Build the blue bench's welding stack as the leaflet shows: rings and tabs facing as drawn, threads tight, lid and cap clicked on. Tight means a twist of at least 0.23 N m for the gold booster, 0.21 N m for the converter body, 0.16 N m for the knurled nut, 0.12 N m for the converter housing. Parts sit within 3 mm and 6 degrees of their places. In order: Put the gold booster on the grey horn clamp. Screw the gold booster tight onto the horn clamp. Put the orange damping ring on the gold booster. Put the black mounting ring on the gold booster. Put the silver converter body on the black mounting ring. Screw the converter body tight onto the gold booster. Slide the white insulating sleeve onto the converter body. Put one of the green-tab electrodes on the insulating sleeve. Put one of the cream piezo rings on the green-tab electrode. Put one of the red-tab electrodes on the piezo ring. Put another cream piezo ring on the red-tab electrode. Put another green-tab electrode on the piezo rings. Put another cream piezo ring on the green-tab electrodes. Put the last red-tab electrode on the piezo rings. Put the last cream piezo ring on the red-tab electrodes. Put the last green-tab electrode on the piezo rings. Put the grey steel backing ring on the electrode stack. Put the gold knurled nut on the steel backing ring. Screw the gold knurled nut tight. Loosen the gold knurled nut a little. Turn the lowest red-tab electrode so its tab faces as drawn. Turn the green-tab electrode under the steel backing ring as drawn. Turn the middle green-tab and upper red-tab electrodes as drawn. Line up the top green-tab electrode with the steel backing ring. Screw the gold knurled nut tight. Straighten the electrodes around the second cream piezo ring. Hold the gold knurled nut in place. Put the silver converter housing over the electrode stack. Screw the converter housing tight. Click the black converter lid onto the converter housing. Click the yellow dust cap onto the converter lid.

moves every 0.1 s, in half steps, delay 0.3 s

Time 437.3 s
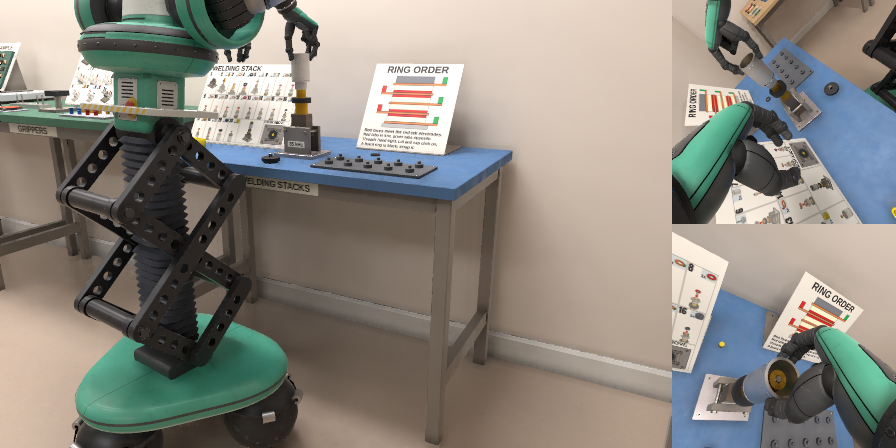C517 R477497668499600501587501550048t515513625i524576625m507576625r490543556l478542551e503434588 L422498706500600500420500561036t515479624i524427626m506428625r490460566l479461560e334480693

R500498500499580498500t501505500i500498500m500498500
R498498501499538498500t500499500i500500499m500501500
Ri500501500
Rt501498500i500501500m500501500
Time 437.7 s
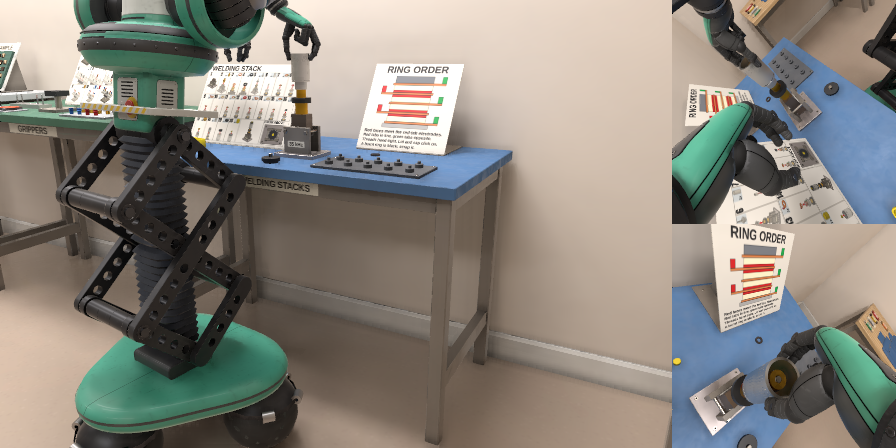C517 R477497668500600501597500478048t515513625i524576625m506576625r490543556l478542551e492432601 L422498706500600500420500561036t515479624i524427626m506428625r490460566l479461560e334480693

Rt501498500i500502500m500502500
R500500500t501496500i500504500m500504500
Rt500496500i500506500m500507500r500498504l500498503
Rt500498500i500505500r500499503l500499503
